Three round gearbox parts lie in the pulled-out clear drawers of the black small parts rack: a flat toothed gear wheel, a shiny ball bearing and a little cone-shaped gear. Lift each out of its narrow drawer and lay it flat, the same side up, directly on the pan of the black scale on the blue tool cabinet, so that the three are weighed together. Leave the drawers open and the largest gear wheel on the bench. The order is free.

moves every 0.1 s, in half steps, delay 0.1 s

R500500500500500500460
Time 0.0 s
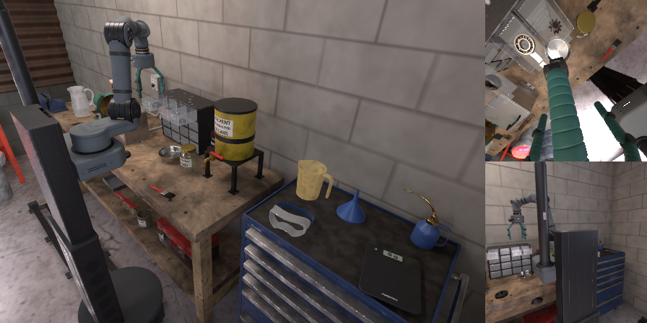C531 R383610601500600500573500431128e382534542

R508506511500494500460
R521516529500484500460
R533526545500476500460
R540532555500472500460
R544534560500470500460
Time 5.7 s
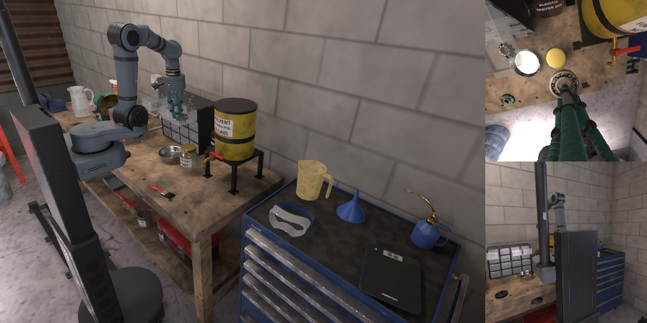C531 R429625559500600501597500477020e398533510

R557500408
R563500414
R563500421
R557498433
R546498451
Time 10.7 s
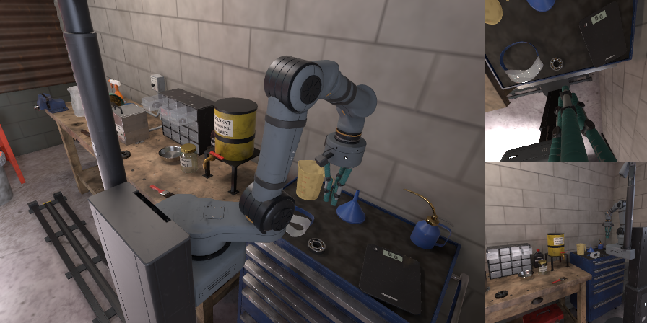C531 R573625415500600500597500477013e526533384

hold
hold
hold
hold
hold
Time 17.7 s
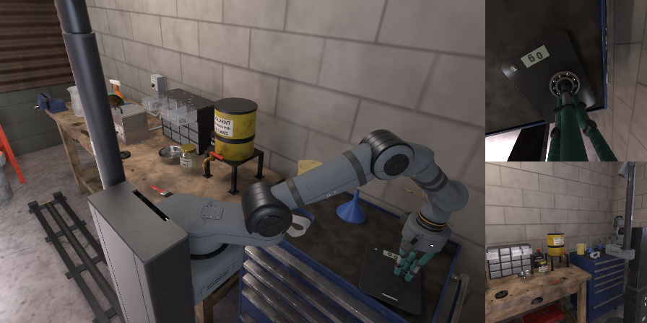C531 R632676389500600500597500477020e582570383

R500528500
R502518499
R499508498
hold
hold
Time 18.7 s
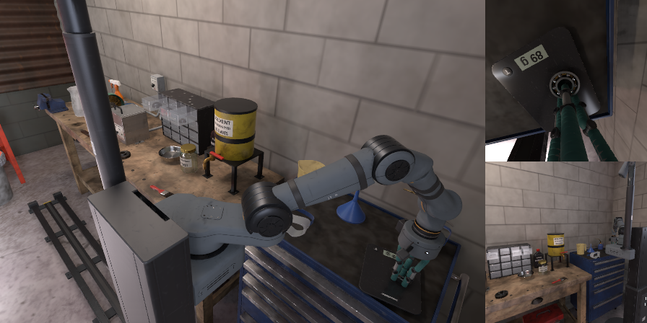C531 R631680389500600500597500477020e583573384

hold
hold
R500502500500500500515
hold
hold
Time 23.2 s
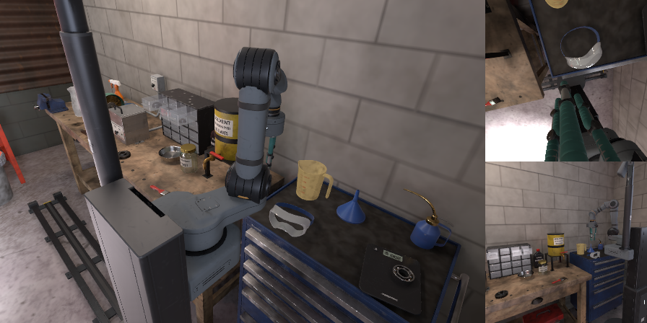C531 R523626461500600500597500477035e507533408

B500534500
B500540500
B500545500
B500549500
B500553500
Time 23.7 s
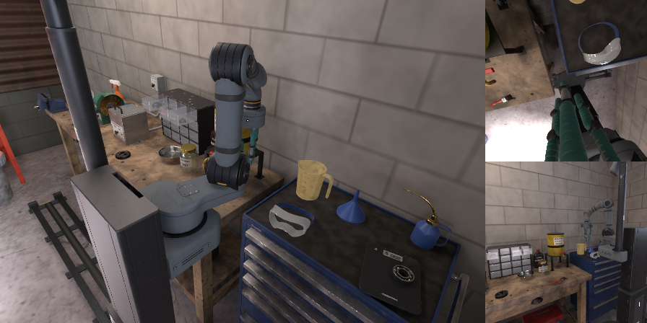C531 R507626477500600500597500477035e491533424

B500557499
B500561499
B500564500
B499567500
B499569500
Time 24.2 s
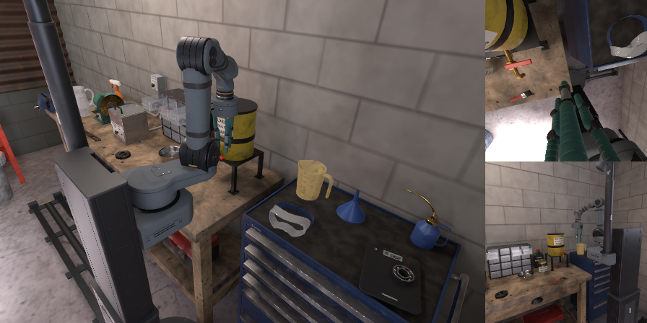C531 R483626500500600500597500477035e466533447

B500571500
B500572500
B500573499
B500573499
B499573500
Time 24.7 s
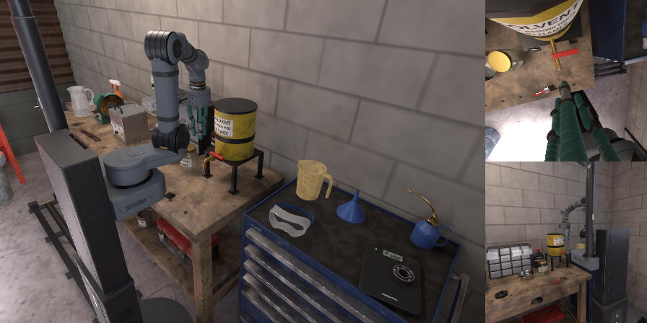C531 R454626527500600500597500477035e438533474

B499573500
B500572500
B500570500
B500568500
B500565499
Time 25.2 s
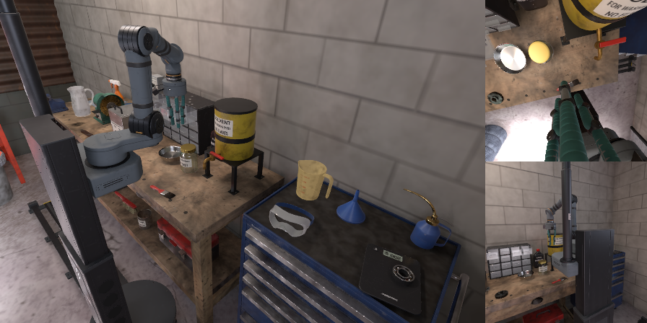C531 R425626553500600500597500477035e410533500

B499562499
B499559500
B500555500
B500551500
B500547500
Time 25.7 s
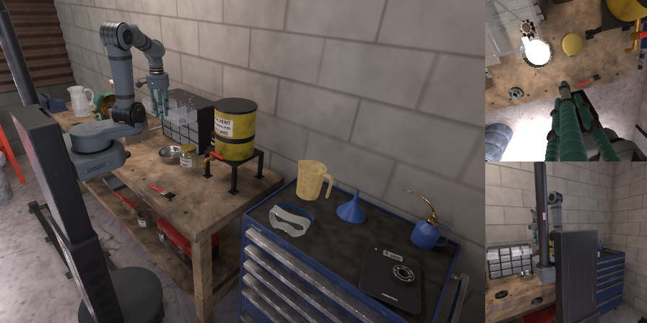C531 R403626575500600500597499477035e387533522

B500542500
B500537500
B500531500
B499526500
B499520500
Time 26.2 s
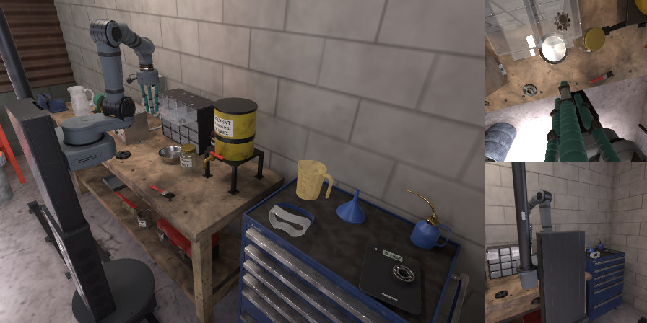C531 R389626588500600500597499477035e373533535

B500514500
B501508500
hold
hold
hold
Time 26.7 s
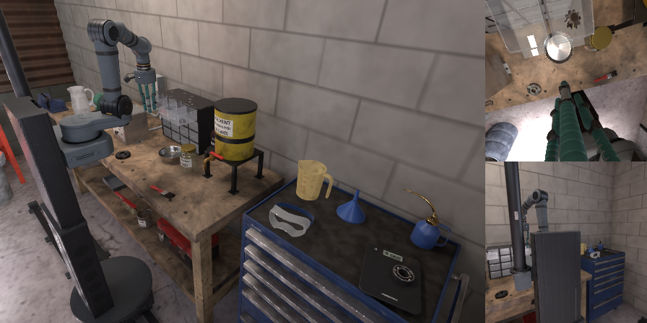C531 R386626591500600500597500477035e370533538

hold
hold
hold
hold
hold
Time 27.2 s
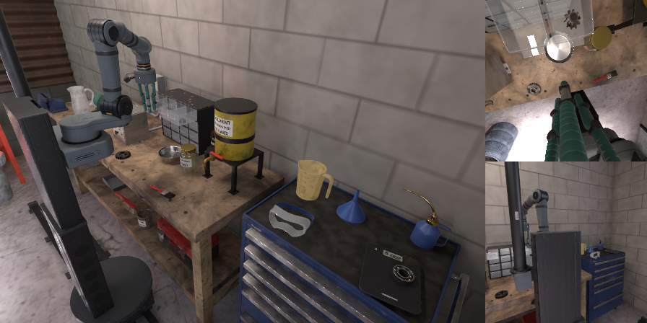C531 R386626591500600500597500477035e370533538

R491500529
R483502562
R476506589
R474506603
R472504607
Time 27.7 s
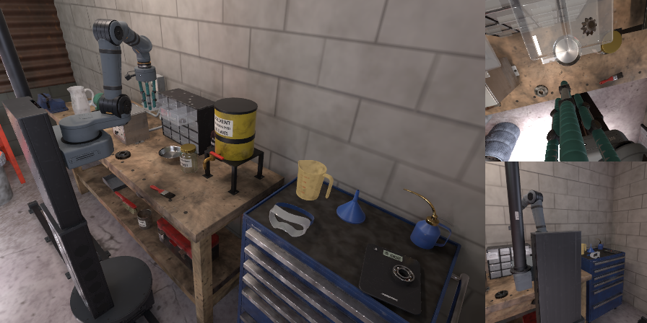C531 R381627608500600499597500477035e369534554

R472502607
R471502606
R472504607
R471504609
R471504609503498500500
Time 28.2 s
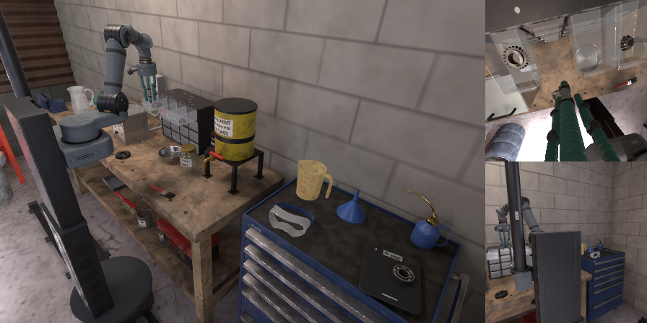C531 R374628637500600499597500477035e366543581

R473504609
R476504605
R478504588
R481502566
R492500536
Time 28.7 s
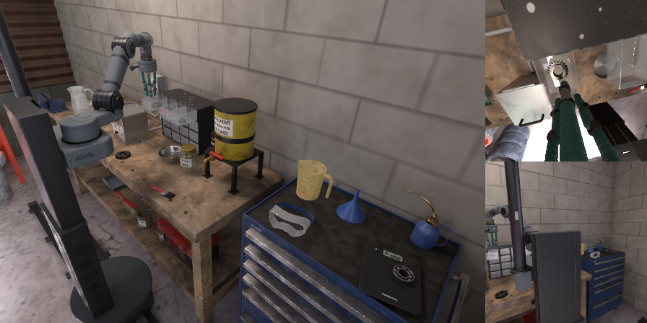C531 R367629662500600499597500477035e360558604

hold
R501498502
hold
hold
hold
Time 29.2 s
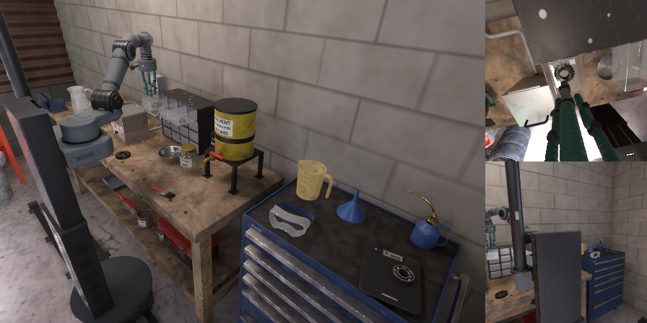C531 R367629663500600500597500477035e359559605

hold
R506520498
R509542496
R508552497
R504550499
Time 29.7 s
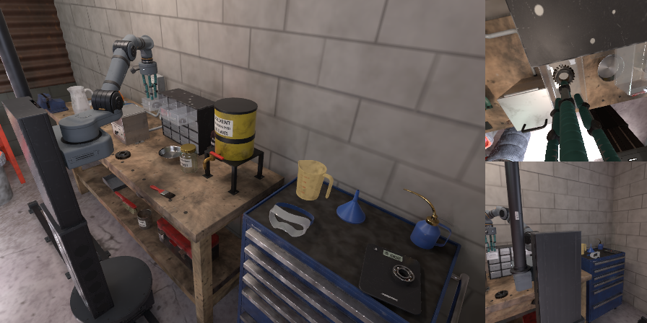C531 R368636663500600500597500478035e361560605

R502544499
R500536500
R500532500
R503528500
R500516500
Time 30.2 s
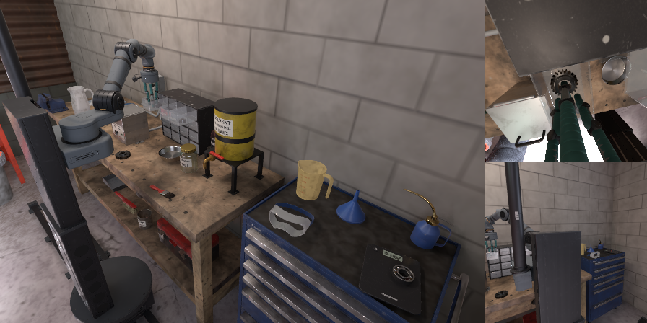C531 R368646663500600500597500477035e362562605

R500504500
hold
R500500500502500499477
hold
hold
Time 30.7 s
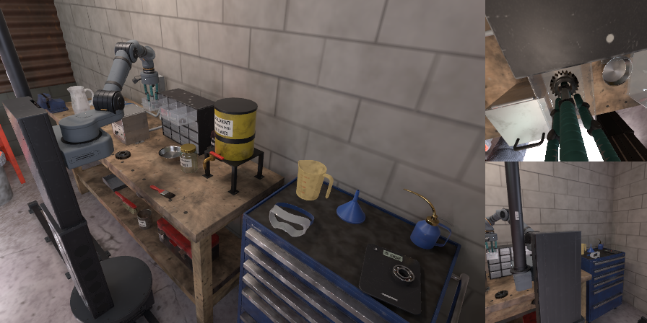C531 R368647663500600500597500478029e362561605

hold
hold
hold
hold
hold
R500470500
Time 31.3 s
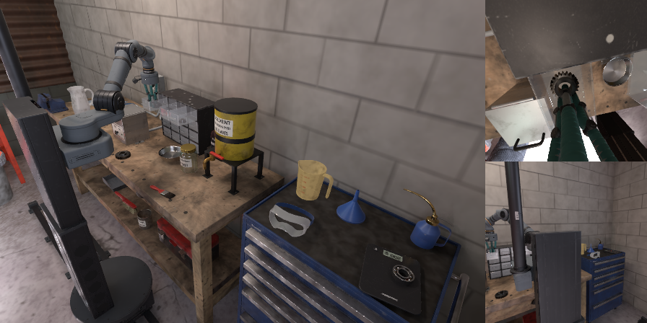C531 R368647663500600500597500477019e362561605

R500438500
R500412500
R501404492
R515420469
R532446442
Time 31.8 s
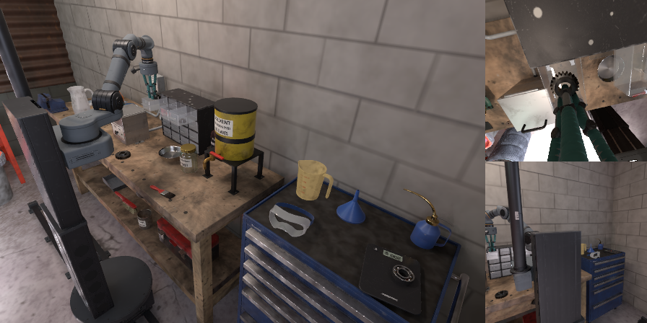C531 R369628661500600501597500477019e361556601

R545472420
R550490409
R550498406
R548500407
R548500407
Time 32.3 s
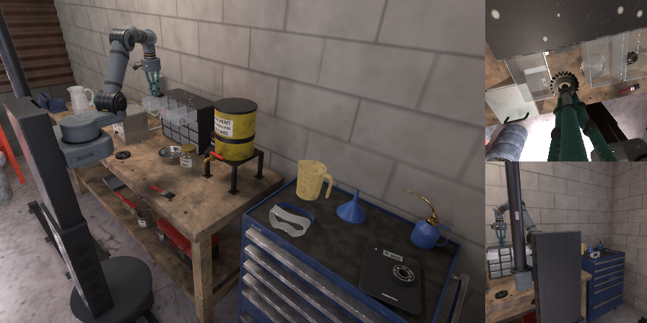C531 R381624639500600501597500477019e369542579

R548500407
R548500407
R548500407
R548500407
R548500407
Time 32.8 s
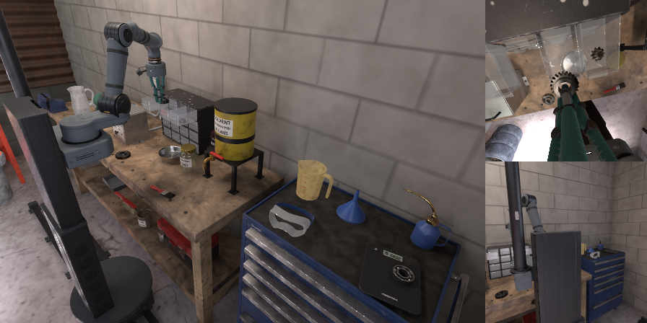C531 R394625614500600501597500478019e374536558

R550500409
R550500409
R550500409
R548500407
R548500407
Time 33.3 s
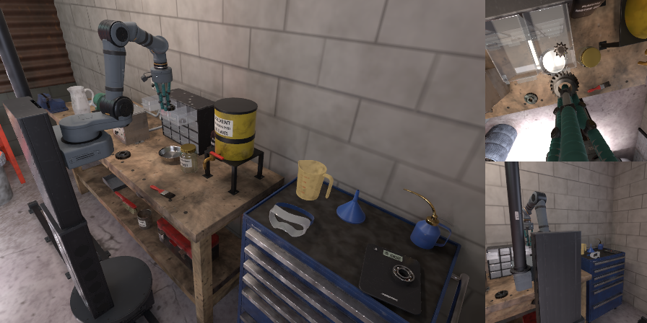C531 R408625589500600501597500478019e377533540

R550500409
R550500409
R550500409
R548500410
R546500411
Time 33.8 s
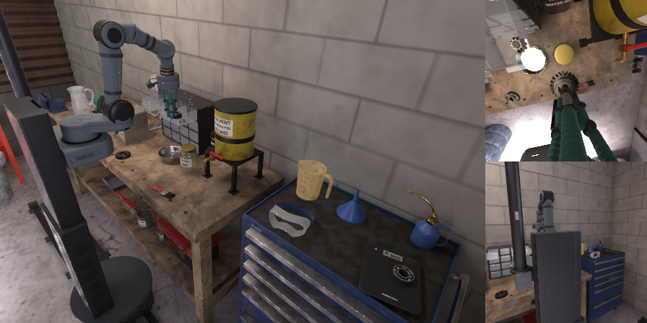C531 R421626564500600501597500478019e379533526

R538500427
R528500450
R514500475
hold
hold
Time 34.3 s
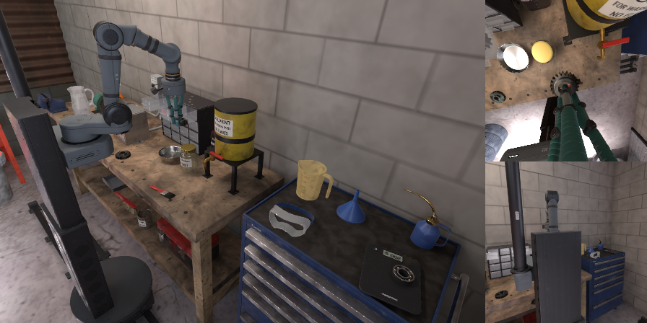C531 R429626550500600500597500478019e381533521

hold
hold
B500497500
B500491500
R502498499 B500484500
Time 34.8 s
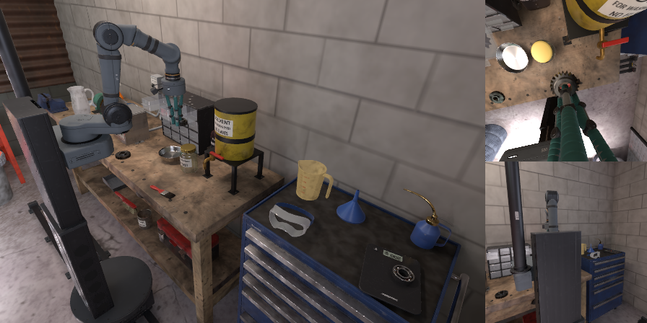C531 R429626549500600500597500477019e382533520

B500477500
B500470500
B500465501
B500459501
B500454501
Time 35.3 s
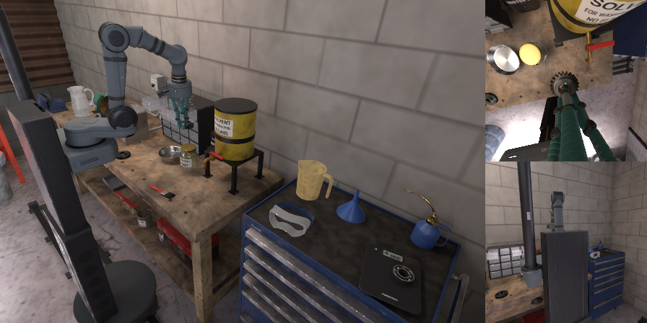C531 R440626539500600500597500478019e394533509

B500449500
B501445500
B501440501
B500437501
B500434501
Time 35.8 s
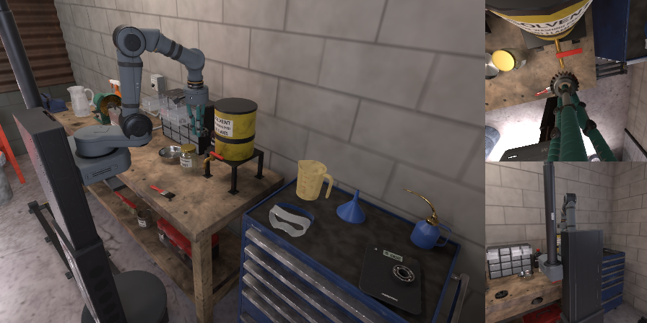C531 R462626519500600500598500478019e417533488

B500432501
B500430501
B500428500
B500427500
B500427501
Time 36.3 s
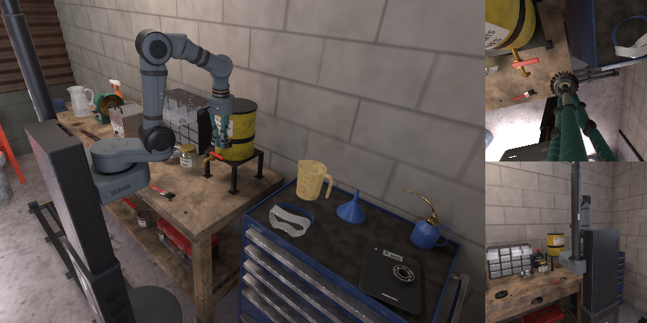C531 R490626493500600500598500478019e445533461

B500428501
B500429501
B500430501
B500433501
B500436501
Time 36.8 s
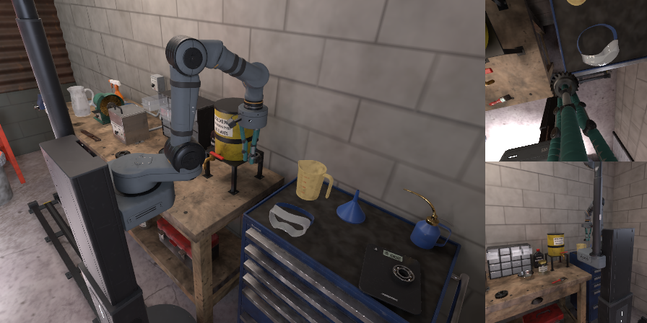C531 R518626466500600500598500478019e473533435

B500439500
B499443500
B499447501
B500452501
B500457500
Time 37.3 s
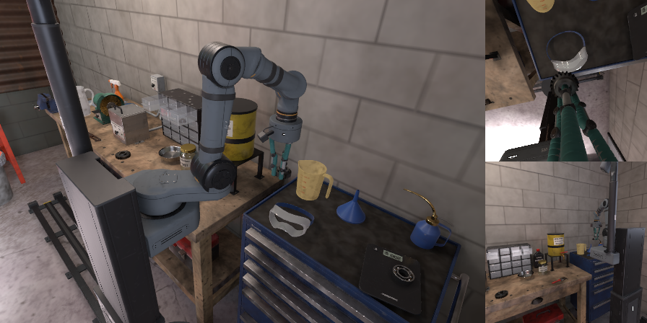C531 R541626445500600500598500479019e495533414

B500463500
B500469501
B500476501
B500482500
B500488500
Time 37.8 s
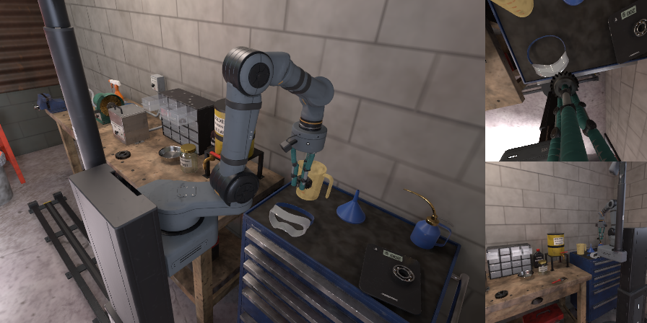C531 R554626433500600500598500479019e507533404

hold
hold
hold
hold
hold
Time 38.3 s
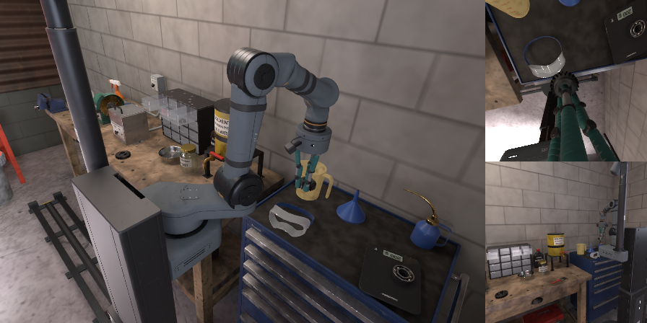C531 R555626432500600500598500479019e507533403

hold
hold
hold
R519508486
R543520468
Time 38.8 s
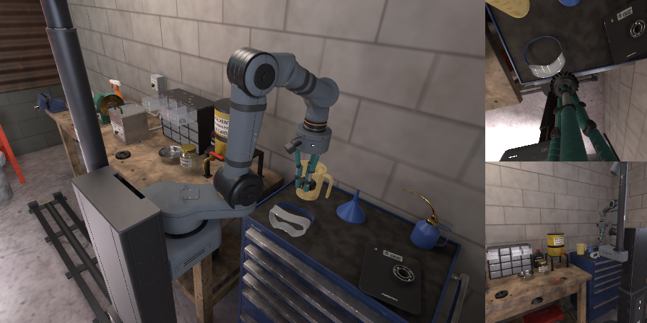C531 R555626432500600500598500479019e509533403

R563528454
R573532444
R576534441
R577536443500502497500
R577536443
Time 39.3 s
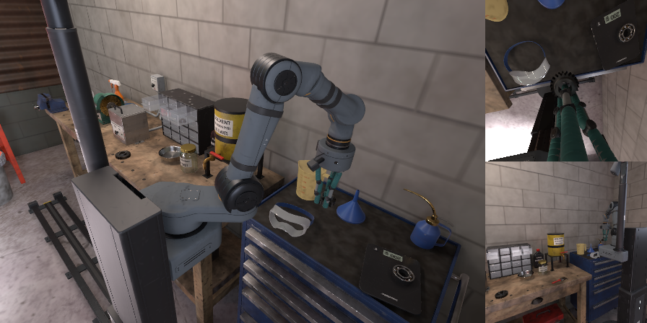C531 R574635418499600500598501479019e526537401

R579534442
R579534442
R578536440
R577536443
R577536443
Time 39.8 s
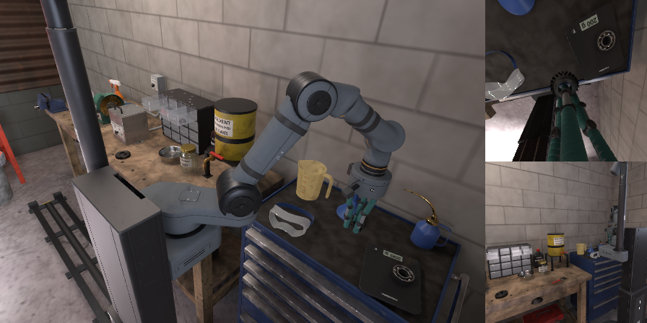C531 R595645403499600501598501478019e545547395

R574542445499502496500
R566554451
R554570462
R538582474
R521584487
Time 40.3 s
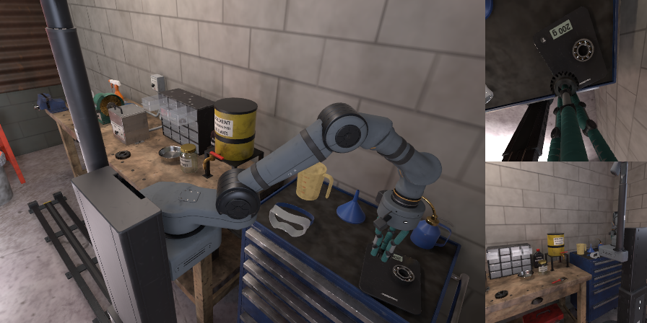C531 R612661390499600500597501477019e561563389

R508576497
R501558502
R498542501
R498528501500500500500
R498518501
